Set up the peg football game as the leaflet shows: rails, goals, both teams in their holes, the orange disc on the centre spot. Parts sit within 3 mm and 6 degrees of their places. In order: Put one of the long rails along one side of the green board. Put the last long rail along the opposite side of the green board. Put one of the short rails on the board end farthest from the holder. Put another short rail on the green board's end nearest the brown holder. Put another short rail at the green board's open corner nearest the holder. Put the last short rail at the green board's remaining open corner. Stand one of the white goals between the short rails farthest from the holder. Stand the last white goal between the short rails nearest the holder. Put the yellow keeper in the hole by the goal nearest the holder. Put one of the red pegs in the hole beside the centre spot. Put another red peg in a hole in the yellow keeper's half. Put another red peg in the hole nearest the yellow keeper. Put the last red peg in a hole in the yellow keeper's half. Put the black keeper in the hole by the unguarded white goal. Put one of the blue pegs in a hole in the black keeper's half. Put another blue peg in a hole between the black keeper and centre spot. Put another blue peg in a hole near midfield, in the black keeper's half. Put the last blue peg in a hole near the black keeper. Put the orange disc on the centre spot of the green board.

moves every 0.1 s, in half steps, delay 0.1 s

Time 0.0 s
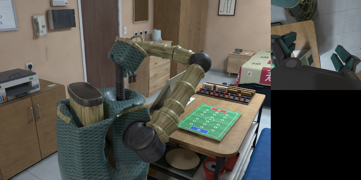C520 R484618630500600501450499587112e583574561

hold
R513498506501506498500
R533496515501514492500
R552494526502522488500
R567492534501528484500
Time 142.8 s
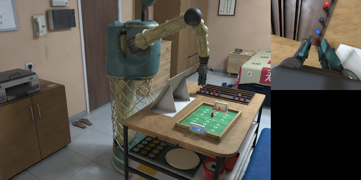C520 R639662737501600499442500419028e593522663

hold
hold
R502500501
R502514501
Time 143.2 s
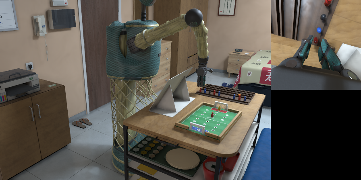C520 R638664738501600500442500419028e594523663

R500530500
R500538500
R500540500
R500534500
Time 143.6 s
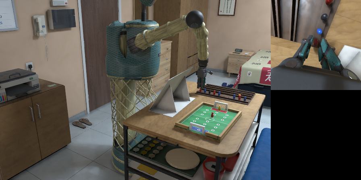C520 R639670738501600500442500419028e597527664

R500524500
R500514500
R500508500
hold
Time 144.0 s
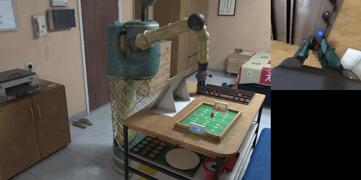C520 R639675737501600500442500419028e599530665

hold
R499498502500500500472
hold
hold
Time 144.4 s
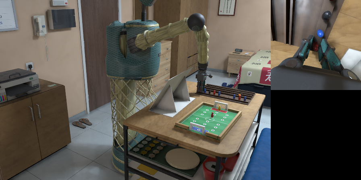C520 R639675738501600500442500419016e599530665

R500500500
R500498500
R500484500
R501464498
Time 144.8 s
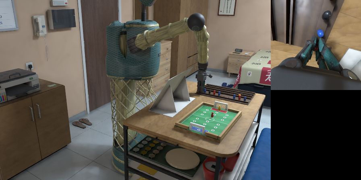C520 R638675738501600500442500419011e598529665

R508444490
R516432478
R532434456
R545446437
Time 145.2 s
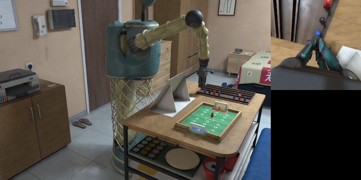C520 R641662734501600500442500419010e590522659

R552458423
R551470412
R547480406
R541488404
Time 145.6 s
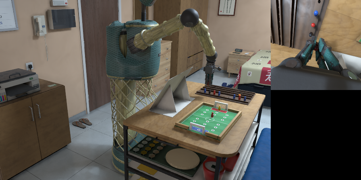C520 R652654716500600500442500419010e582523649

R534494402
R526496399
R514498397500502500500
R504500396
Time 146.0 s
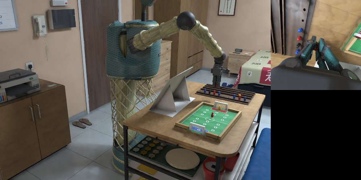C520 R659652694500600500442500419010e573527639

R491502397498502499500
R480504398
R466504402
R455506404
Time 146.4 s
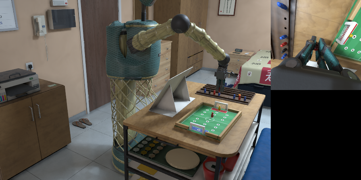C520 R656653672500600500441500419010e561530629

R444508411
R438510417500502500500
R431512423
R425516428
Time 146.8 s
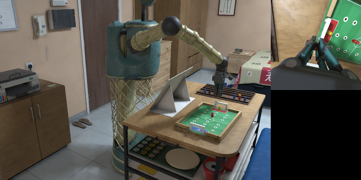C520 R644655653501600500440501420010e544533620

R423520435
R423526442
R432532453
R445534464
